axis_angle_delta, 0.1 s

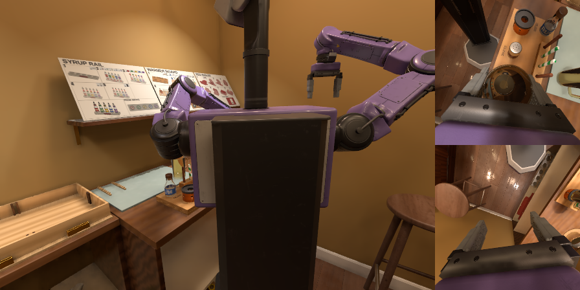R 379 -313 424, 0 0 -100, 0 100 0, 94. L 454 115 159, -51 23 -83, 41 91 0, 78. Base. Camera -479 62 428, 97 8 -23, 7 -100 -4

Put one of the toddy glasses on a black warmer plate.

right position: 0.0 0.0 0.0
left position: 0.0 0.0 -0.1; rotation: -0.53 -0.51 0.67 0.3; gripper: 6.3
base: 0.0 0.0 0.0
